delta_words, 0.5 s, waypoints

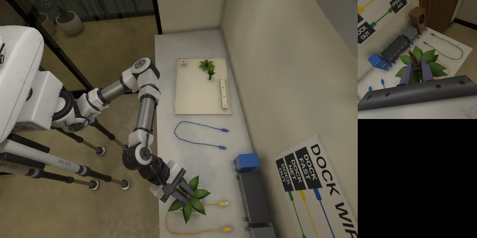R -7 629 20, 60 68 -42, -58 0 -81, 21. Base. Camera 906, -5 90 43, 100 5 0

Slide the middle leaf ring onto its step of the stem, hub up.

R right 0 ccw 1 open 14 B500500500
